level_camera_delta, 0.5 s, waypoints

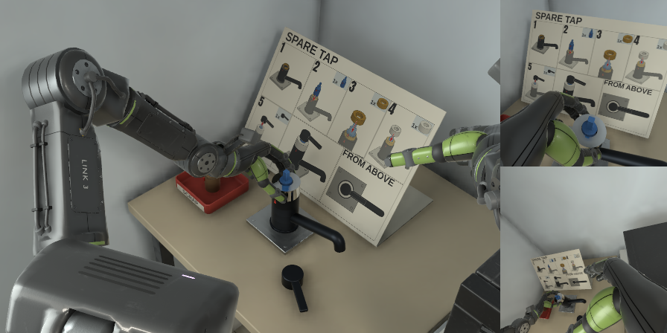R 205 491 558, -58 55 60, 79 22 57, 96, tips 15 -12 123, 21 106 124, 4 106 125, -13 107 122, -28 104 102. L 57 868 886, 63 76 -17, -26 0 -97, 48, tips 17 -11 125, 25 -74 125, 5 -73 124, -10 -43 56, -22 -42 51. Base. Camera 983, -1 68 73, 100 1 0

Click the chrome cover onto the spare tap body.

R500500500500500500500 L502493500500500500485t504451484i497523493m500521493r500500500l500500500
